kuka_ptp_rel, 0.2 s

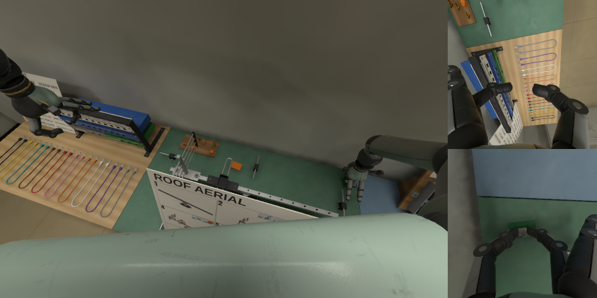R joints 60 59 -117 53 -43 5 -73, 386 -662 23, -9 -19 -98, -97 23 5, 13, tips 0 -16 145, 23 102 130, 0 15 147, -23 100 131. L joints 129 64 -131 92 -84 16 79, 502 481 413, 0 0 -100, -82 57 0, 30, tips 0 25 129, 23 -101 131, 0 -23 131, -23 -103 129. Torso joints 933. Base. Camera 123 -5 844, 52 -4 -85, -7 -100 0

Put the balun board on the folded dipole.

R: PTP_REL {A1 0.67, A2 0.68, A3 0.04, A4 1.00, A5 -0.49, A6 -0.43, A7 -0.12}
R: GRIP(0.0)
R: SET_thumb({thumb_x 0.0, thumb_y 8.9, thumb_z -3.5})
R: SET_index({index_x 0.0, index_y -6.0, index_z 4.6})
R: SET_middle({middle_x 0.0, middle_y -13.0, middle_z -6.0})
R: SET_ring({ring_x 0.0, ring_y -6.1, ring_z 5.5})
